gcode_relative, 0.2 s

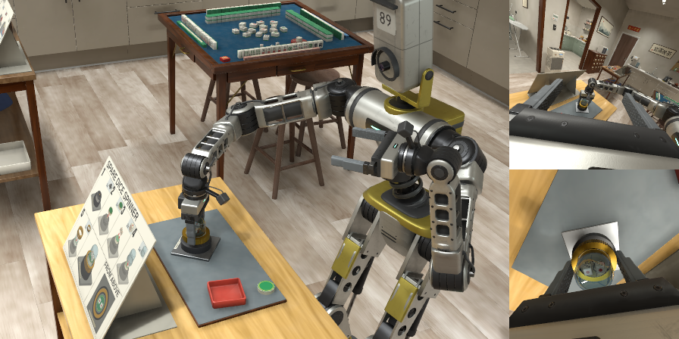R 542 -233 62, 0 0 -100, 74 67 0, 75. L 399 171 467, 44 -90 -7, -89 -44 13, 110. Base. Camera 1347 1124 1155, -52 -70 -49, -81 58 3

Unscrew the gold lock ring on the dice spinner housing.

T1 G91 G1 X0.0 Y0.0 Z0.0 A0.0 B0.0 C22.4 S67.2
